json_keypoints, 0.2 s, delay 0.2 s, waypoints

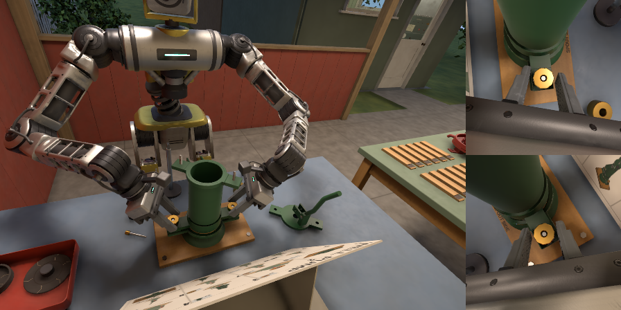R 460 -90 81, 20 54 -82, 94 -34 0, 38. L 463 76 83, -17 -54 -82, -95 31 0, 38. Base. Camera 846 -137 570, -73 36 -58, 37 92 11
{"right": {"points": [436.3, -153.9, 179.5, 432.4, -79.8, 80.9, 486.9, -99.6, 80.9]}, "left": {"points": [484.2, 140.9, 181.6, 435.8, 85.2, 82.6, 491.0, 67.1, 82.8]}, "base": [0.0, 0.0, 0.000]}

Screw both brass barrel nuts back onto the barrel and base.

{"right": {"points": [493.0, -151.4, 179.3, 435.8, -103.9, 80.8, 487.2, -77.0, 81.0]}, "left": {"points": [427.2, 134.5, 181.4, 435.5, 60.8, 82.7, 486.0, 89.3, 82.7]}}
